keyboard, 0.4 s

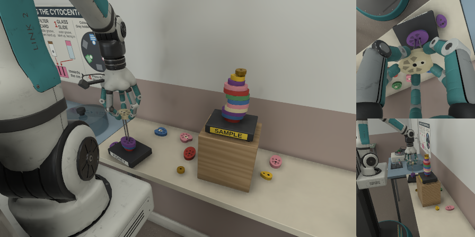R -188 339 617, -1 100 -1, 40 1 92, 45, tips 0 -27 146, 32 -11 146, 20 28 146, -17 24 146, -35 -11 146. Camera 523, -2 51 86, 100 3 0

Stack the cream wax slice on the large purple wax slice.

> f13 s1 x15
